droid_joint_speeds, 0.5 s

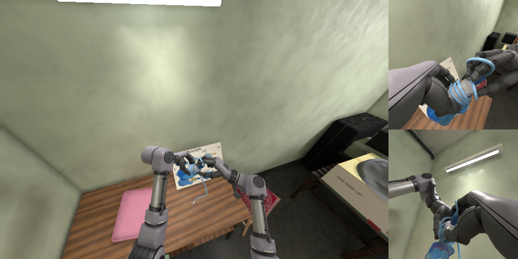R joints 29 -2 82 96 -68 -47, 596 16 498, 3 94 -33, 45 28 85, 35, tips 15 22 125, 23 72 126, 5 72 125, -11 40 66, -27 38 59. L joints 38 -11 91 23 -97 17, 615 63 463, -20 -55 -81, -98 19 11, 34, tips 11 -19 124, 23 -72 125, 5 -64 126, -12 -43 55, -28 -40 50. Torso joints 704. Base. Head 6 40. Camera 245 9 1028, 76 8 -64, 10 -99 0

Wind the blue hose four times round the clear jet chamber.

[0.04, 0.00, 0.06, -0.18, -0.07, 0.21, 0.51, 0.000, -0.012, 0.000, 0.002, 0.013, 0.000, 0.000, 0.011, 0.000, 0.000, 0.000, 0.000, 0.000, 0.000, 0.000, 0.00, 0.00, 0.00, 0.00, 0.00, 0.00, 0.81, 0.000, 0.000, 0.000, 0.000, 0.000, 0.000, 0.000, 0.000, 0.000, 0.000, 0.000, 0.000, 0.000, 0.000, 0.000, 0.000, 0.000, 0.000, 0.000, 0.00, 0.00]
